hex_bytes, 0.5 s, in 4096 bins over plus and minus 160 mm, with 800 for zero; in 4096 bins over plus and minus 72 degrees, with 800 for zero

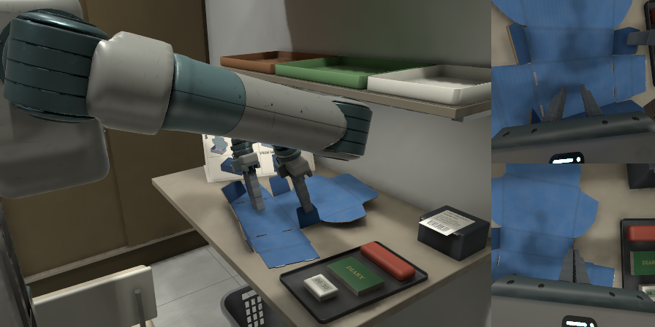R 148 510 990, 29 95 9, 29 0 -96, 3. L 13 558 1101, 22 93 -28, 27 -34 -90, 37. Base. Camera 581, -2 35 94, 100 5 0

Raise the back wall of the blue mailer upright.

64E8077947FF8E8802F5E800800800800800800B3F8007FF7FF
